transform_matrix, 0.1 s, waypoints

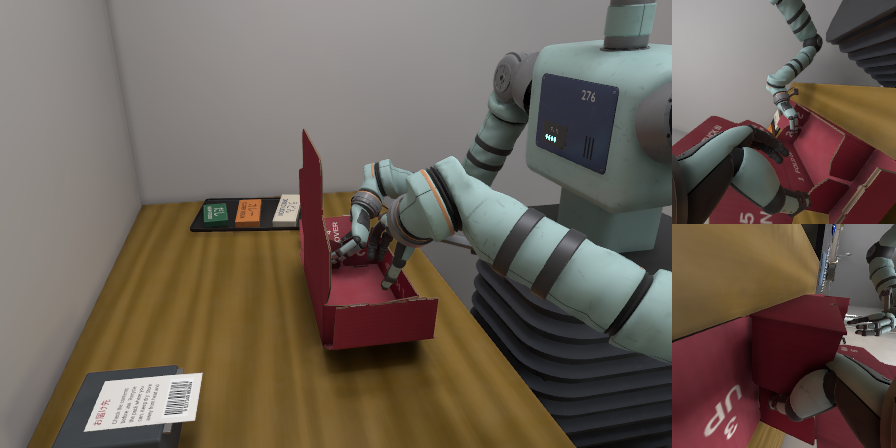R 462 -136 29, 74 -1 -67, 1 100 0, 0, tips 13 32 104, 17 41 105, 2 41 104. L 440 125 148, 24 -20 -95, 6 98 -19, 48, tips 13 -9 104, 18 -70 105, 4 -70 105. Base. Camera 620 700 481, -18 -90 -40, -98 19 0
right matrix: -0.672 0.009 0.741 0.462 0.003 1.000 -0.010 -0.136 -0.741 -0.004 -0.672 0.029; gripper: 0.000; thumb: 0.013 0.032 0.104; index: 0.017 0.041 0.105; middle: 0.002 0.041 0.104
left matrix: -0.969 0.056 0.239 0.440 0.007 0.980 -0.200 0.125 -0.245 -0.192 -0.950 0.148; gripper: 0.048; thumb: 0.013 -0.009 0.104; index: 0.018 -0.070 0.105; middle: 0.004 -0.070 0.105
base: 0.000 0.000 0.000

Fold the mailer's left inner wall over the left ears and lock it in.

right matrix: -0.642 0.004 0.766 0.464 0.000 1.000 -0.005 -0.137 -0.767 -0.004 -0.642 0.022; thumb: 0.016 0.060 0.089; index: 0.016 0.023 0.095; middle: 0.004 0.035 0.100
left matrix: -0.971 0.068 0.230 0.466 0.006 0.965 -0.261 0.196 -0.240 -0.252 -0.937 0.153
